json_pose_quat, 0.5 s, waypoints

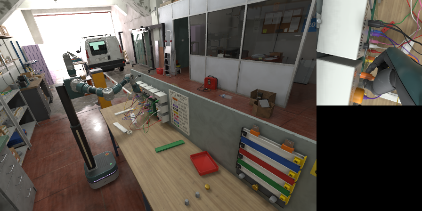R 671 -231 1166, 53 58 -62, -8 -69 -71, 5, tips 13 33 124, 15 62 126, 7 45 63, -10 43 56, -22 41 51. Base. Camera 78 -1814 1763, 41 80 -44, 86 -49 -11
{"arm": {"position": [0.671, -0.231, 1.166], "rotation": [0.363, -0.889, 0.145, -0.239], "gripper": 0.005, "thumb": [0.013, 0.033, 0.124], "index": [0.015, 0.062, 0.126], "middle": [0.007, 0.045, 0.063], "ring": [-0.010, 0.043, 0.056], "little": [-0.022, 0.041, 0.051]}, "base": [0.000, 0.000, 0.000]}

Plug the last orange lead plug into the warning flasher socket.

{"arm": {"position": [0.653, -0.216, 1.153], "rotation": [0.376, -0.889, 0.101, -0.240], "gripper": 0.010, "thumb": [0.014, 0.029, 0.124], "index": [0.015, 0.065, 0.125], "middle": [0.006, 0.043, 0.070], "ring": [-0.010, 0.041, 0.063], "little": [-0.022, 0.040, 0.056]}, "base": [0.000, 0.000, -0.001]}
